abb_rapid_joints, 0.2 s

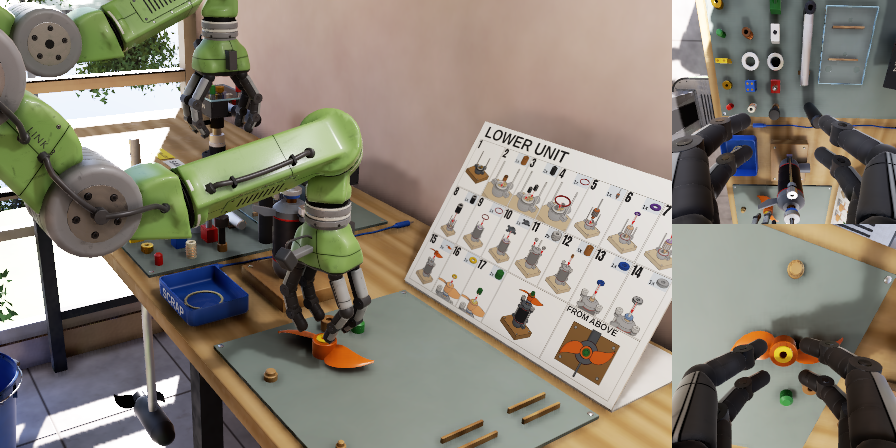R joints -3 4 19 76 137 123 31, 502 -176 51, 0 0 -100, -33 95 0, 30, tips 18 -23 146, 18 23 147, -18 23 146, -18 -23 146. L joints 5 2 63 49 119 149 -66, 549 239 224, 0 0 -100, 100 0 0, 65, tips 19 41 146, 18 -41 147, -18 -41 147, -18 41 147. Torso joints 817. Base. Camera 20 -906 555, 52 77 -38, 84 -55 4
T_ROB_R: MoveAbsJ [-2.7,4.1,19.2,76.2,137.5,123.1,31.0], vmax, fine, tool0;
T_ROB_R: g_MoveTo 30.3;
T_ROB_R: Set_thumb [18.1,-23.3,146.4];
T_ROB_R: Set_index [18.4,23.0,146.6];
T_ROB_R: Set_middle [-18.4,22.6,146.2];
T_ROB_R: Set_ring [-18.4,-23.0,146.5];
T_ROB_L: MoveAbsJ [5.1,1.8,62.7,49.0,119.2,148.9,-66.0], vmax, fine, tool0;
T_ROB_L: g_MoveTo 65.5;
T_ROB_L: Set_thumb [18.7,40.9,146.3];
T_ROB_L: Set_index [18.4,-40.6,146.6];
T_ROB_L: Set_middle [-18.4,-40.8,146.6];
T_ROB_L: Set_ring [-18.4,40.9,146.8];
Set_torso [816.7];
Set_base [0.0,0.0,0.0];

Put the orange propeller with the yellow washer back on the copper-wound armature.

T_ROB_R: MoveAbsJ [-2.8,5.1,17.7,74.9,139.0,120.5,32.0], vmax, fine, tool0;
T_ROB_R: g_MoveTo 30.4;
T_ROB_R: Set_thumb [17.4,-22.7,146.6];
T_ROB_R: Set_index [18.4,23.7,146.7];
T_ROB_R: Set_middle [-18.4,22.5,146.2];
T_ROB_R: Set_ring [-18.4,-22.6,146.6];
T_ROB_L: MoveAbsJ [5.1,1.9,62.6,49.0,119.2,148.9,-65.9], vmax, fine, tool0;
T_ROB_L: g_MoveTo 65.4;
T_ROB_L: Set_thumb [18.7,41.0,146.3];
T_ROB_L: Set_index [18.4,-40.9,146.6];
T_ROB_L: Set_middle [-18.4,-41.7,146.6];
T_ROB_L: Set_ring [-18.4,41.4,146.8];
Set_base [0.1,0.1,0.0];
